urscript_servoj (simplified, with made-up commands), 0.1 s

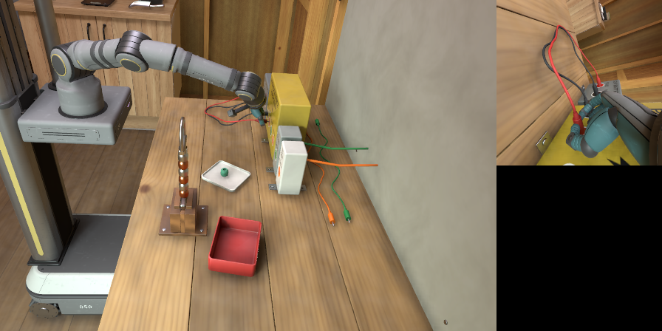R joints 36 65 41 52 8 61 -123, 645 -60 49, 45 2 -89, -3 100 0, 3, tips 15 28 90, 16 48 91, 5 38 53. Torso joints 518. Base. Camera 487 -1123 644, 9 81 -58, 100 -6 8
servoj([0.6322, 1.1417, 0.7150, 0.9080, 0.1442, 1.0589, -2.1544])
rq_move(247)
set_thumb([0.015, 0.028, 0.090])
set_index([0.016, 0.048, 0.091])
set_middle([0.005, 0.038, 0.053])
set_torso([0.518])
set_base([0.000, 0.000, 0.0000])

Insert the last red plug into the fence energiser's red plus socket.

servoj([0.5973, 1.1791, 0.7053, 0.8230, 0.1363, 1.0925, -2.1451])
rq_move(255)
set_thumb([0.017, 0.049, 0.077])
set_index([0.020, 0.028, 0.076])
set_base([0.000, 0.000, -0.0002])
